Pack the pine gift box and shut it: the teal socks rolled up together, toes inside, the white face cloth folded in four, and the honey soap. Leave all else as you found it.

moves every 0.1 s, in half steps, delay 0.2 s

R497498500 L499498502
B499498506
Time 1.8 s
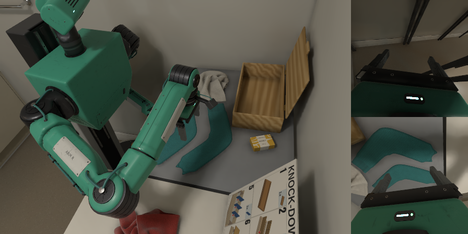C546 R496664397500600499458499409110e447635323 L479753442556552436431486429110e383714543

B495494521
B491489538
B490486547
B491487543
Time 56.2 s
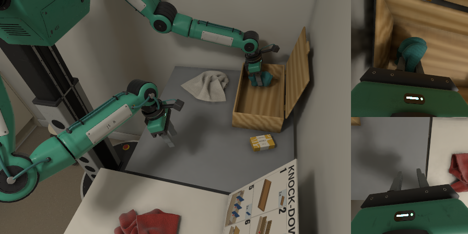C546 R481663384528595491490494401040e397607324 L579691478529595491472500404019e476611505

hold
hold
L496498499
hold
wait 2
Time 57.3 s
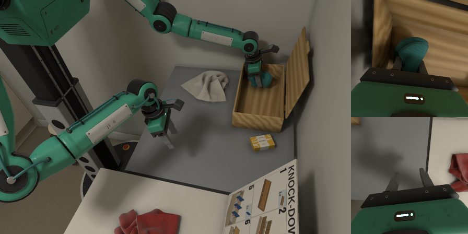C546 R481663384528595491490494401056e397607325 L578691478529595491471500404043e476611505

L497482500
L496464502
L497432500
R499498502 L496408502
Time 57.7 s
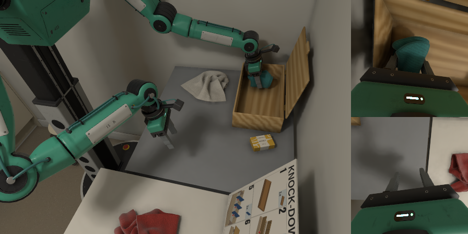C546 R481663384528595491490494401056e397607324 L578690478528595491471500404056e475612505

R501498506501498498500 L486402502499496502500
R504498511501494498500 L472414503499492504500
R509500517501490498500 L451434505498488506500
R516498525504486498500 L429454506497484508500
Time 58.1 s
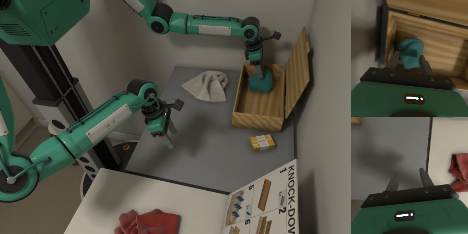C546 R481663384529595492490494401056e397607324 L577673478529595491472500404056e472614509

R521498534505480497500 L408474507494478511500
R523498539504478495500 L394488509493474512500
R525500540504476495500 L386496510493472512500
R526498541507476495500 L384498508493472512500
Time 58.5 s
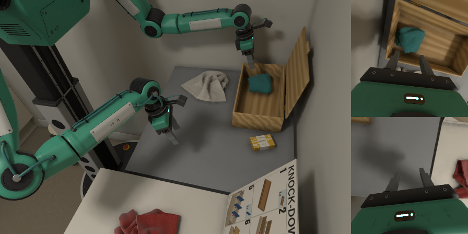C546 R485663389531595497501497400056e400608326 L564663479525597492484496401056e462620512

R526498541507476495500 L384498508495472513500
R525498543505476497500 L387498508495472513500
R527500547505476497500 L393500510493472512500
R533504552505478494500 L400502511493474512500
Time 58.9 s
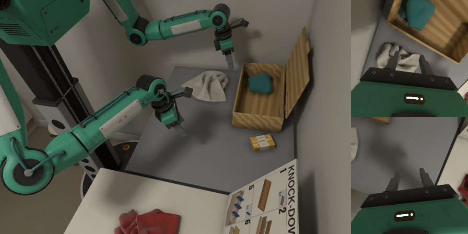C546 R490663398534594506518500402056e405608329 L540662481518598491504491401056e443628513

R540510562505478494500 L410506514494478511500
R546514571505478497500e554504542 L422510515495484509500
R549520579505478497500e560504553 L435514518497486508500
R556522584504480495500e562506564 L445516518498488506500
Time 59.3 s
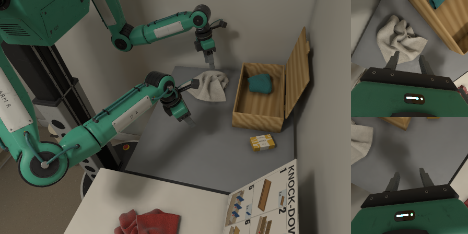C546 R497665409535592515535502406056e412610334 L519662483512599490523487404056e426632512

R556526590504480495500e561506571 L450516519499490504500
R558524591505480497500 L450518522499492504500
R556526590505478497500 L448518520498492503500
R559524590507478495500 L450518519498490503500
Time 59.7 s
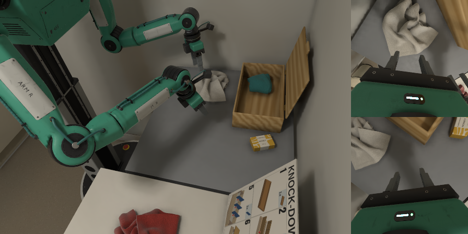C546 R509670426534591523549504413056e425611347 L507665486509599489532486406056e414632513

R556524590505480494500 L450516519499490504500
R558524588504480495500 L450516519498492506500
R556526590505480497500 L450516519496492505500
R551522578505482497500 L456514517498492503500
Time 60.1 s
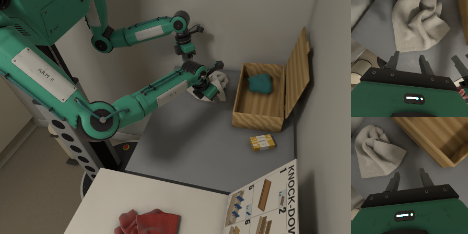C546 R522675446532589532562506422056e437610365 L497669491507599488539486409056e403632514

R525512545502490497500 L474508510
hold
hold
hold
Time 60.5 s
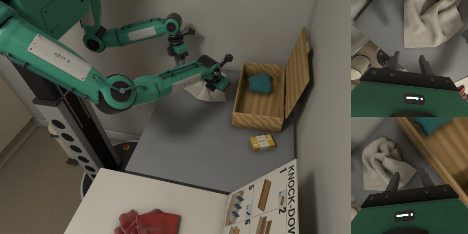C546 R532680461529588538571506430056e446606383 L489672494505599486544486411056e394630514

R498498499
hold
L497500500499494502500
L497508500495480506500e509504489
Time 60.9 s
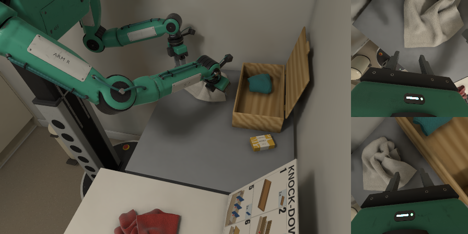C546 R532680461530588538571506430056e446606383 L489672494505599487544486411056e394630514

L498520499490458515500e514504478
L497528498486440525500e520504468
L495530493485434529500e522504462
L493528492486442527500e519504466
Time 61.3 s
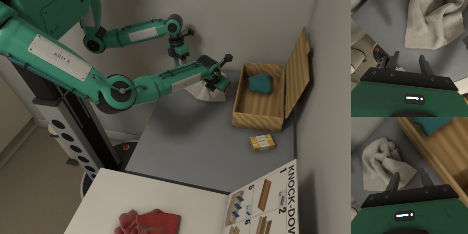C546 R532680461530588538571506430056e446606383 L489675494502599484558485420056e395631512

L493518492490458520500e516502477
L497508495495480509500
L497500498499494502500
L496498499500500500500
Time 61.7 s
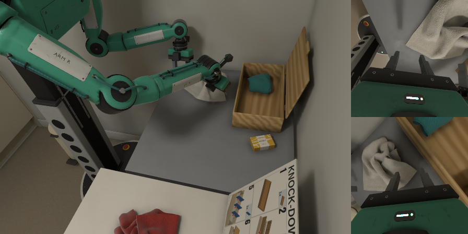C546 R532680461530588538571506430056e446606383 L488680493493596472587493451056e398631505

hold
L498500499
R501526498501506498500 L498526499
R507562498502514497500 L498560499
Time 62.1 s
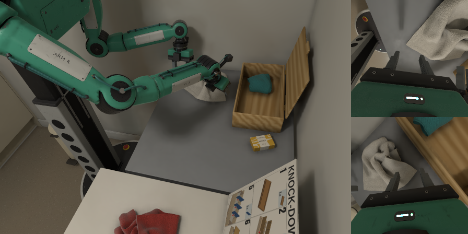C546 R532680461530588538571506430056e446606383 L488681493492596472588493454056e399631505

R504574498501514498500 L498572499
R501558498501510498500 L498558499
R498532499 L497532500
R497512498
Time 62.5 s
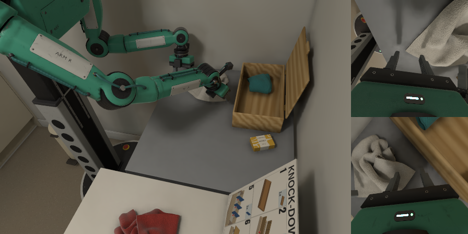C546 R533690461533587537566506425056e444607390 L488691493492596472588494454056e399631505

L498504499
hold
R497508498500500503460 L498504499500500500460
R497508498500500503460 L498504499498500499460
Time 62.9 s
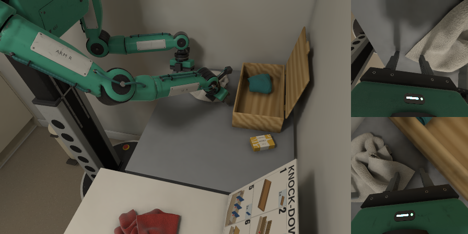C546 R533693461535586536565505424056e444607393 L488695493492596472588493453056e400631505

R496508499500500503460 L498504499498500499460
R491506505500500503490 L500504497498500499490
R497508495499500502493 L496504502500500500492
R497508498500500500490 L496502502500500500490
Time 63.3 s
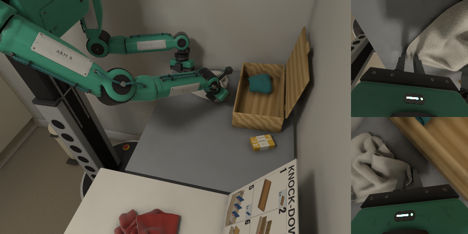C546 R533694461535586537565506424013e444607393 L488695492492596472588493453016e400631505

R497508495499500502495 L497502500500500500490
R497508495499500502495 L494504501502500501494
L496504499502500501494
hold
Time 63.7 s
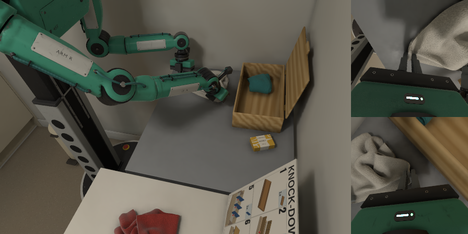C546 R533694461535586537565507424004e444607393 L488695493493595471588492453012e400631505

hold
R499508494497500500490
hold
L494504501502500501490
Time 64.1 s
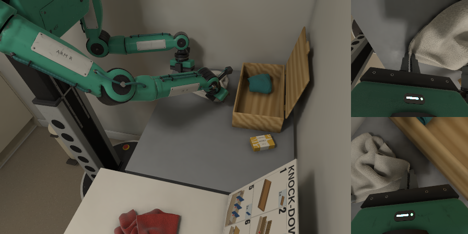C546 R533694461535586537565507424004e444607393 L488695492493596471588492453005e400631505

hold
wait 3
R499504494 L494502501
R492488494 L494486501
R483466492e495506455 L494464501
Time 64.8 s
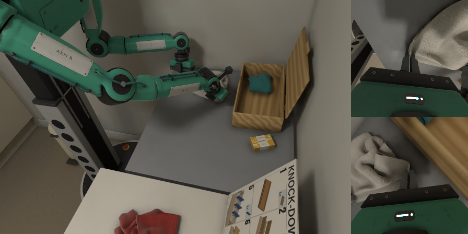C546 R533694461534586537565507424003e444607393 L488695492493596472588492453004e399631505

R471438485500508500500e486510428 L498438493502502497500
R459418468499520502500 L501420486506506489500
R451418446498536503500 L507418472512512481500
R448426426498552506500 L512426461519518472500
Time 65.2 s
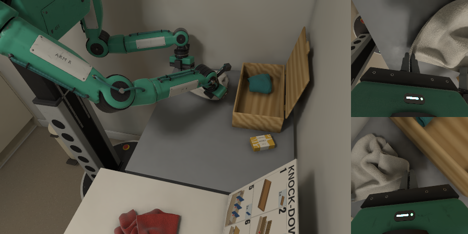C546 R531687460535587535563506423003e442609384 L488688492493596472588493453004e398631505

R450434415498562506500 L517434455520522468500
R449436412498566506500 L519434454519522466500
R447434418502566504500 L520434455516522470500
R444432426506566502500e442524470 L516432457514524473500
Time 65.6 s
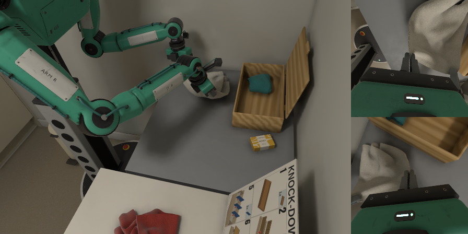C546 R521672446542588521534506406003e432614368 L491672485508598484579484441004e394630504

R439430432510566497500e440524476 L513432457511526476500
R437430438514564495500 L511430457509526482500
R434430441518564494500 L511430457508528483500e534506509
R435428444519564492500 L511428457505528484500e538506510
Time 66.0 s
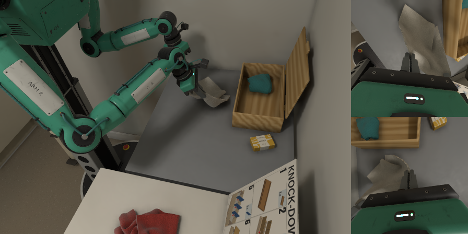C546 R509658430547588504487511401003e419620361 L495658476526596492564476427004e394630505

R434428445519564492500 L511430457504528485500e542506505
R431428446519562492500 L511428457505526487500e547506499
R430438453516558492500 L503438464506524489500
R428450462515550494500 L488450473505522491500
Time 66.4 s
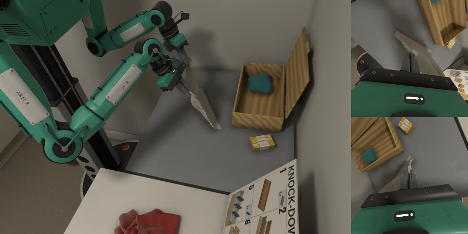C546 R496643419551586494447526420003e404625360 L498643466535593490545474415004e401632506

R426474480511536499500 L469474488504516498500
R424496499508520503500e447510509 L449498503503508505500
R443516508503508505500e460506502 L454518510504504508500
R469530507502504507500e474502500 L474528507502502507500
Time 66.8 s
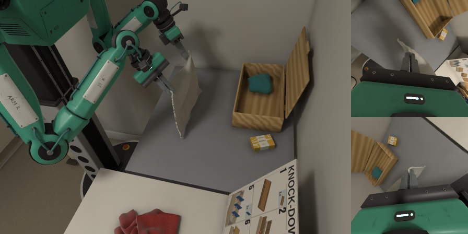C546 R482633411551585486424536446003e391628363 L496633460539591489530476408004e406632507

R508540499502502507500 L510538497
R543544488 L540544488500500500500
R559546483502500504500 L559546483500500497500
R564546479503500505500 L564546479498500496500
